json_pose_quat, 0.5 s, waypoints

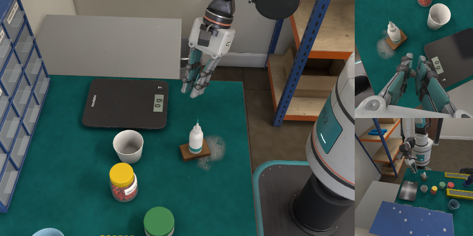R 498 -9 125, 26 38 -89, 83 -56 0, 13. Camera 526 600 784, 1 -61 -79, -100 -4 1
{"arm": {"position": [0.498, -0.009, 0.125], "rotation": [0.109, -0.859, -0.455, -0.209], "gripper": 0.013}}

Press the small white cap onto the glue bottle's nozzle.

{"arm": {"position": [0.493, 0.062, 0.192], "rotation": [0.118, -0.837, -0.493, -0.205], "gripper": 0.000}}
